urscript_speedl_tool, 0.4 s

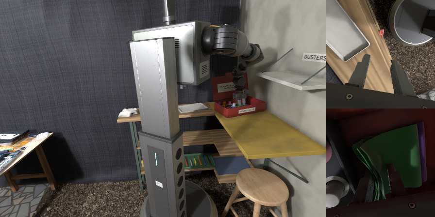R 591 508 1264, 20 98 5, 95 -21 22, 24. L 126 302 1224, 0 100 0, -58 0 -81, 37. Base. Camera 548, -3 36 93, 100 8 0

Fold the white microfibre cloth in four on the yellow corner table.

speedl(in_tool([0.000, 0.001, -0.012, 0.03, 0.00, 0.00]), a=5) # right
rq_move(199) # right
speedl(in_tool([0.000, 0.000, 0.000, 0.00, 0.00, 0.00]), a=5) # left
rq_move(169) # left
set_base([0.000, 0.000, 0.000])
